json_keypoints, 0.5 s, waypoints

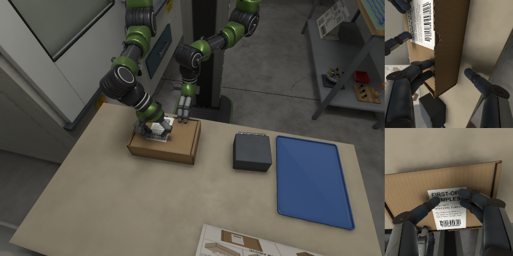R 641 -71 892, 5 -1 -100, -3 -100 1, 35, tips 0 -25 143, 12 26 144, -12 28 145. L 528 11 857, 73 -3 -69, -68 2 -73, 61, tips 0 39 146, 12 -39 147, -12 -39 147. Base. Camera 993 152 1472, -56 -14 -82, -18 98 -4
{"right": {"points": [635.0, -69.4, 1012.1, 641.5, -43.7, 891.9, 639.9, -98.6, 892.6], "thumb": [0.0, -25.1, 142.6], "index": [11.5, 25.7, 144.4], "middle": [-11.5, 28.0, 145.2]}, "left": {"points": [440.4, 14.0, 938.7, 500.1, 11.6, 827.2, 555.3, 9.7, 885.9], "thumb": [0.0, 38.9, 145.6], "index": [11.5, -38.8, 146.7], "middle": [-11.5, -38.8, 146.6]}, "base": [0.0, 0.0, 0.000]}

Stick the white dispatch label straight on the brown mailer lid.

{"right": {"points": [616.3, -69.2, 1009.5, 639.7, -40.5, 891.2, 637.6, -102.4, 892.0], "thumb": [0.0, -29.8, 145.5], "index": [11.5, 29.3, 146.7], "middle": [-11.5, 29.3, 146.3]}, "left": {"points": [440.2, 14.3, 935.8, 503.6, 12.1, 828.8, 549.2, 10.4, 876.0], "thumb": [0.0, 39.5, 145.5], "index": [11.5, -31.9, 145.9], "middle": [-11.5, -31.4, 145.9]}, "base": [-0.1, -0.1, 0.000]}
